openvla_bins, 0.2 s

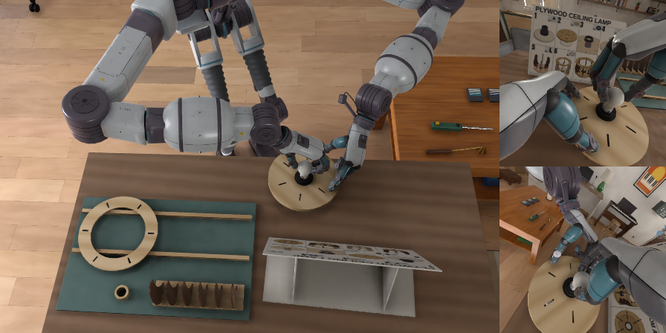R 164 -4 1465, 4 51 86, 99 11 -11, 35, tips 21 30 153, 34 85 155, 8 86 154. L 238 10 1519, -60 51 62, -20 -84 51, 74, tips 22 8 152, 22 -119 156, 8 -54 93. Base. Camera 1394, -4 -51 -86

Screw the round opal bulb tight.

128 128 128 129 155 173 43 128 128 128 128 128 128 128 128 128 128 128 128 128 128 128 154 128 128 128 129 127 128 128 128 128 128 128 128
